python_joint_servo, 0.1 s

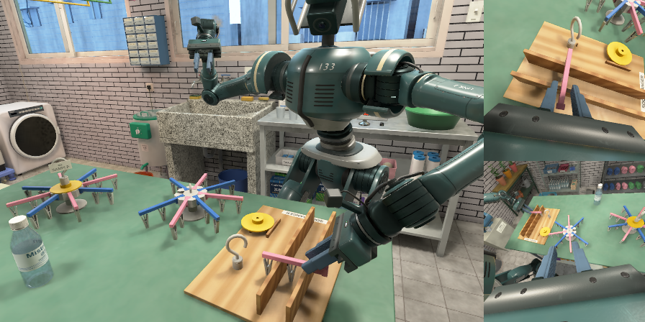R joints 22 70 39 131 -64 96 7, 310 -289 391, 56 56 -61, 71 -71 0, 30. L joints 82 70 -101 90 -51 46 -67, 505 301 73, 29 -62 -73, -90 -43 0, 26. Torso joints 318. Base. Camera 896 559 462, -61 -70 -37, -74 67 -4
right.servo_j([0.387, 1.214, 0.688, 2.293, -1.125, 1.681, 0.122])
right.gripper.move(0.030)
left.servo_j([1.433, 1.221, -1.768, 1.575, -0.895, 0.794, -1.164])
left.gripper.move(0.026)
torso.move(0.318)
base.move(0.000, 0.000, 0.000)

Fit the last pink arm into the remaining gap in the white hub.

left.gripper.move(0.000)
